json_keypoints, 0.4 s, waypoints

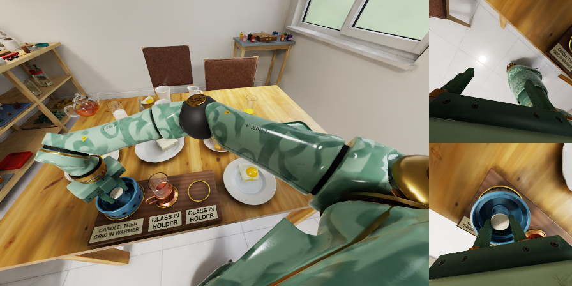R 512 106 79, 0 0 -100, 45 -89 0, 37. L 366 402 189, -1 0 -100, 0 -100 0, 110. Base. Head -34 47. Camera 179 -44 518, 57 -38 -73, -55 -83 0
{"right": {"points": [511.3, 105.7, 198.6, 498.8, 131.3, 78.7, 524.5, 80.5, 78.6]}, "left": {"points": [367.1, 402.1, 309.1, 366.5, 337.0, 189.2, 366.4, 467.0, 189.1]}, "base": [0.0, 0.0, 0.000], "head": [-0.586, 0.816]}

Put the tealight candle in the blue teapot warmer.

{"right": {"points": [511.3, 105.1, 171.9, 499.6, 129.8, 51.9, 524.3, 81.1, 51.9]}, "left": {"points": [367.0, 401.9, 309.3, 366.4, 336.8, 189.3, 366.3, 466.8, 189.3]}, "base": [0.1, 0.0, 0.000]}
